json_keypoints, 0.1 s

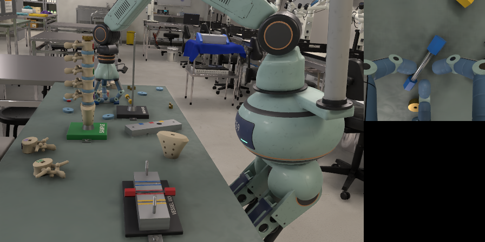R 471 -325 13, -1 0 -100, -16 99 0, 25, tips 0 -20 133, 18 10 132, -18 11 132. Base. Camera 482 1003 378, -22 -93 -31, -98 20 8
{"arm": {"points": [471.9, -325.0, 133.0, 474.8, -347.2, 12.9, 467.7, -302.7, 13.0], "thumb": [0.0, -20.4, 132.5], "index": [17.8, 10.3, 132.2], "middle": [-17.8, 10.6, 132.3]}, "base": [0.0, 0.0, 0.000]}

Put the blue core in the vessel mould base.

{"arm": {"points": [471.8, -325.0, 125.0, 474.9, -347.3, 5.0, 467.7, -302.6, 5.0], "thumb": [0.0, -20.3, 132.5], "index": [18.0, 10.4, 132.3], "middle": [-18.0, 10.7, 132.4]}, "base": [-0.1, -0.1, 0.000]}
